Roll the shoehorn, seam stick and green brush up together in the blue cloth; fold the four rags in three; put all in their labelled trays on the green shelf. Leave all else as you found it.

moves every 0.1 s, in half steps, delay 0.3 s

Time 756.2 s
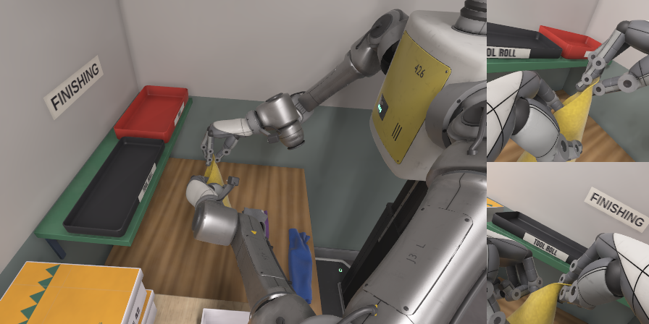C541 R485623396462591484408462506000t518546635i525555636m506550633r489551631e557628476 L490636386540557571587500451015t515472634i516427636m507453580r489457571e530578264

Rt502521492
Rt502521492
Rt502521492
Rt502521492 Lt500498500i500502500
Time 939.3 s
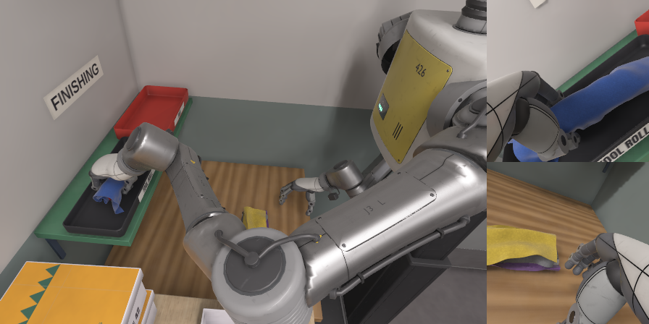C541 R557693414485598487415494552084t510501634i525601635m507601636r489601632e658634458 L430626370488599510597513479009t517461633i525434636m506438635r488442631e512574287

Lt500494498m500503499
Lt500494498
Lt500494498
Lt500494499
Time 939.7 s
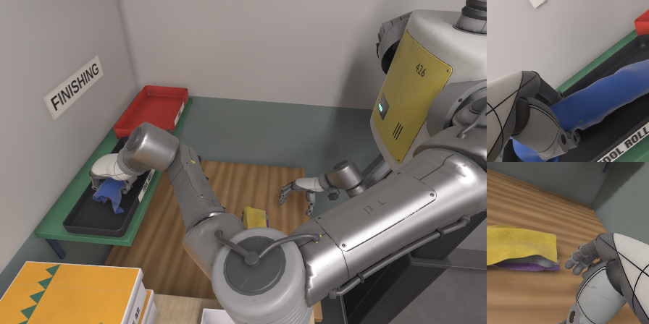C541 R557693414485598487415494552084t510501634i525601635m507601636r489601632e658634458 L430626371488599510597513479007t517460634i525435635m506438635r488443631e512574287

Lt500494499
Lt500495499
Lt500494498i500505499r500501499
Lt500494498
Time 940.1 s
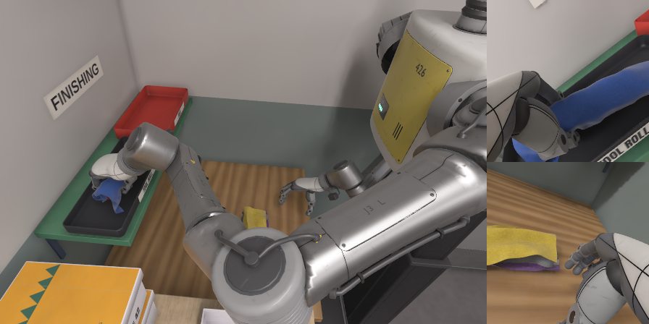C541 R557693414485598487415494552084t510501634i525601635m507601636r489601632e658634458 L430626371488599510597513479006t517460634i524436635m507439635r489443631e512574287

Lt500494498
Lt500494498
Lt500494498
Lt500494498
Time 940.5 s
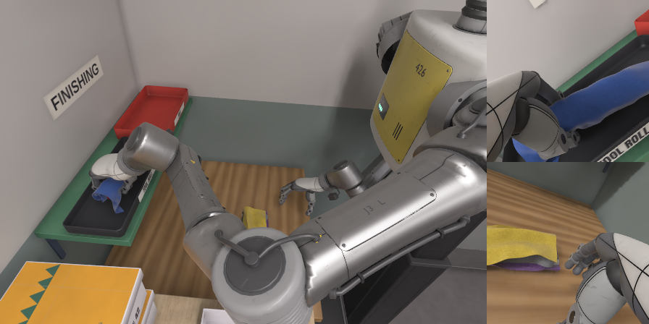C541 R557693414485598487415494552084t510501634i525601635m507601636r489601632e658634458 L430626371488599510597513479006t517459634i525436635m507439635r488443631e512574287

Lt500494499
Lt500494499
Lt500494498
Lt500494498i499506499m500502500
Lt500494498
